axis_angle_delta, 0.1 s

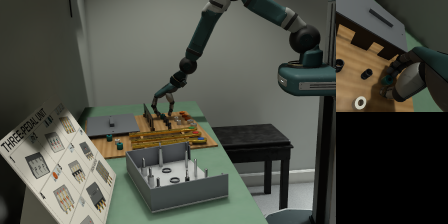R 636 -31 817, 0 0 -100, 100 -8 0, 34, tips 15 23 124, 23 72 125, 7 71 125. Base. Camera 391 1548 1261, 14 -95 -27, -99 -13 -4

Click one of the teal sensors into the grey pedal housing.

position: 0.0 0.0 0.0; rotation: -0.15 -0.93 -0.34 0.1; gripper: 3.4; thumb: 0.0 0.0 0.0; index: 0.0 0.0 0.0; middle: 0.0 0.0 0.0
base: 0.0 0.0 0.0
